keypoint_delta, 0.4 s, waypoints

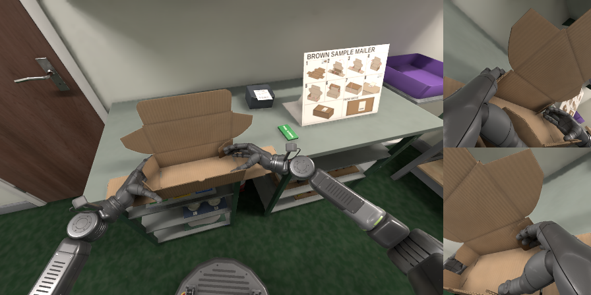R 31 464 348, -94 28 -22, -23 0 97, 82, tips 16 1 126, 21 99 126, 4 97 125, -12 99 121, -28 98 105. L -191 464 286, 97 4 25, 24 2 -97, 96, tips 21 36 110, 19 -133 105, 4 -131 108, -13 -131 104, -31 -125 84. Base. Head 3 45. Camera 1357, 0 75 66, 100 0 0

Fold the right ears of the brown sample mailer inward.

R550493513493499534509499463t500523499i499486502m500492500r500498500l500500500 L501511500500487501499494501t500499501i501507504m500499500r500500500l499499499 B500500500
